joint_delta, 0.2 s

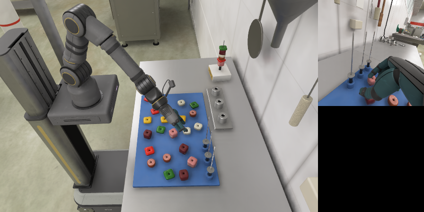R joints 21 18 -2 123 52 -22 9, 507 -225 129, 59 3 -81, 18 -98 10, 17, tips 13 19 105, 13 60 105, 5 37 62. Torso joints 577. Base. Camera 463 -767 794, -6 70 -71, 100 1 -7

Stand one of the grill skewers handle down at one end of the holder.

R485589507440581433557500t499500500i500500500m500500500 B500500500
